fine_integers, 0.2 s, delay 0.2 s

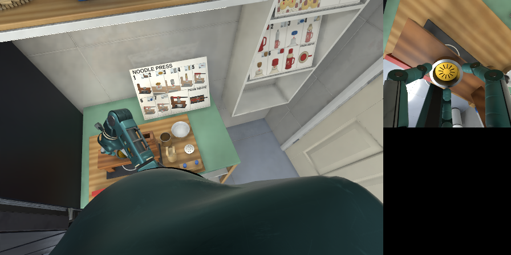R 495 115 163, 2 0 -100, -11 -99 0, 68, tips 0 -43 153, 37 21 152, -36 21 152. Base. Camera 89 -30 890, 44 -22 -87, -45 -89 0
49466,11494,16343,-31345,1806,-275,6800,0,-4317,15250,3683,2126,15232,-3568,2060,15201,0,0,0

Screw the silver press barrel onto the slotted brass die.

49488,11490,17767,-31364,1809,-331,7101,0,-4415,15276,3849,2193,15233,-3800,2194,15260,-3,0,0
